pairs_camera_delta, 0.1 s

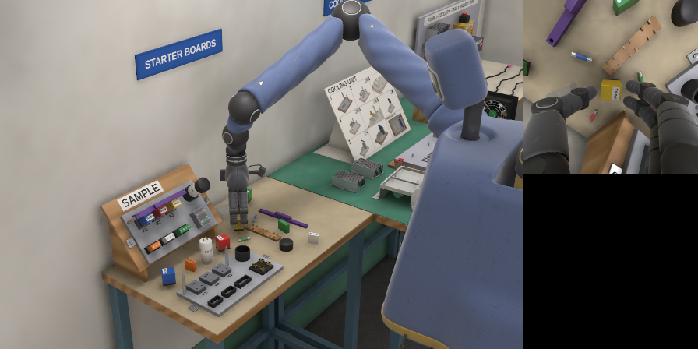R -71 124 2032, 1 90 43, 7 42 -90, 46, tips 0 -35 176, 15 34 178, -15 34 178. Camera 1069, -1 -89 -45

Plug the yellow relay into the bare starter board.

position x=+0 y=+7 z=+3 rotation rx=+0.0 ry=+0.0 rz=+0.1 grip=+1 thumb thumb_x=+0 thumb_y=+0 thumb_z=+0 index index_x=+0 index_y=+0 index_z=+0 middle middle_x=+0 middle_y=+0 middle_z=+0
